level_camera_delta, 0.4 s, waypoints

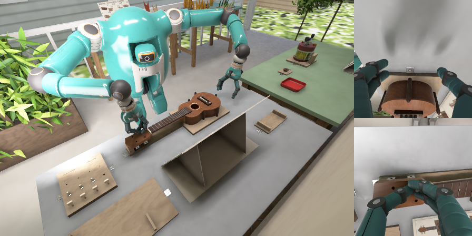R -189 565 528, 8 99 8, 79 -12 60, 0, tips 0 -7 143, 12 -1 142, -12 9 145. L 276 589 851, -23 96 -16, 58 1 -81, 89, tips 0 54 145, 12 -53 147, -12 -53 147. Base. Camera 646, -2 68 73, 100 3 0

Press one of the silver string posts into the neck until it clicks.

R501500500500500500517t500488503i500516505m500505501 L500501500500500500499t500500500i500500500m500500500 B500500500
